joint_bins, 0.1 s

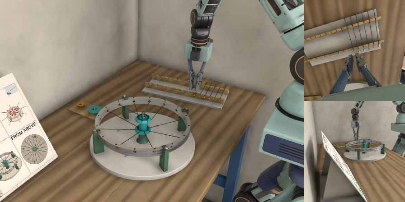R joints 10 41 -21 108 23 36 -144, 454 -213 80, 0 0 -100, -99 -15 0, 12. Torso joints 357. Base. Camera -19 967 752, 42 -75 -51, -86 -51 3

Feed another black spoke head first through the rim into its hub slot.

129 131 130 127 129 125 128 23 128 128 128 128
